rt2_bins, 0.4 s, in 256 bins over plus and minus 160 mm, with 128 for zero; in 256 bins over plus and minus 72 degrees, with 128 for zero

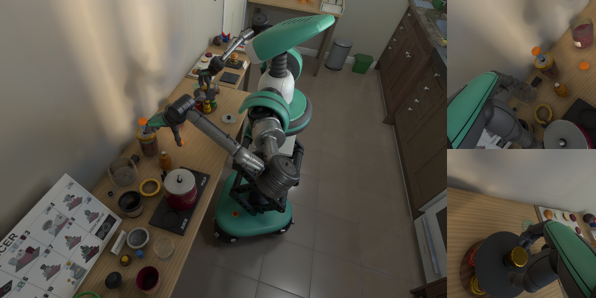R 440 -221 143, -2 1 -100, 79 -61 -2, 50, tips 15 14 124, 23 79 126, 7 79 126, -10 41 66, -21 39 59. L 345 392 354, 0 0 -100, -94 34 0, 96, tips 15 12 123, 21 -106 124, 4 -106 125, -13 -107 122, -28 -104 102. Base. Camera -7 931 996, 17 -64 -75, -95 -31 6

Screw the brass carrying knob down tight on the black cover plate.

0 128 128 129 128 127 205 122 128 128 128 128 128 128 128 128 128 128 128 128 128 128 128 128 128 128 128 128 128 0 128 128 128 128 128 128 128 128 128 128 128 128 128 128 128 128 128 128
